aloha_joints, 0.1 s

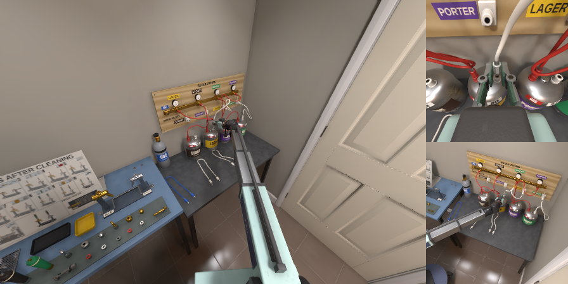R joints 2 89 192 192 60 -40 -68, 1070 84 255, 78 53 -34, 57 -82 1, 15. Torso joints 603. Head -4 38. Camera 41 165 865, 78 -5 -62, -6 -100 0
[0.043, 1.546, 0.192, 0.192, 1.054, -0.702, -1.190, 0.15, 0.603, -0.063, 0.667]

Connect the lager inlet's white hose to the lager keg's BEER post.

[0.035, 1.534, 0.196, 0.196, 1.064, -0.687, -1.202, 0.00, 0.603, -0.066, 0.668]
